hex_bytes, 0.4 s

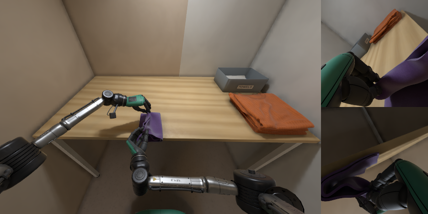R -74 440 311, 33 -9 94, -80 51 32, 0, tips 17 41 125, 22 55 127, 4 53 125, -12 47 122, -27 49 110. L -77 434 456, 44 87 22, -88 47 -10, 1, tips 15 -40 124, 22 -56 127, 2 -54 129, -13 -47 122, -27 -49 110. Base. Head 0 34. Camera 505, 0 66 75, 100 0 0

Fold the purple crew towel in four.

8168367EB80D7F27C0FFF8008008008008008008008008008008008008008008007FC82781081D8057F9FFF800800800800800800800800800800800800800800800800800800800800
